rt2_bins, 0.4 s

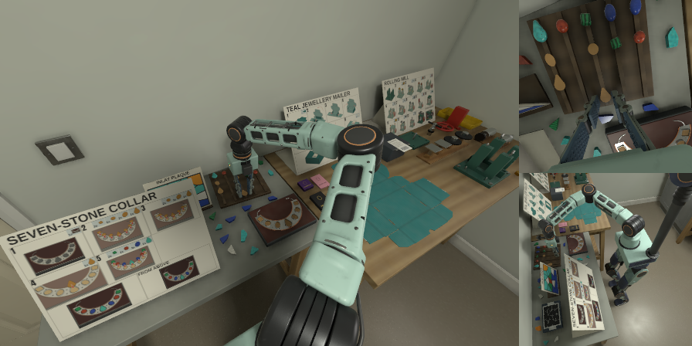R 549 -142 900, 1 0 -100, -7 -100 0, 29. Base. Head -29 43. Camera -7 95 1557, 64 -35 -68, -48 -88 0

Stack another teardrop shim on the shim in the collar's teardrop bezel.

0 128 128 125 128 128 128 216 128 128 128 128 128
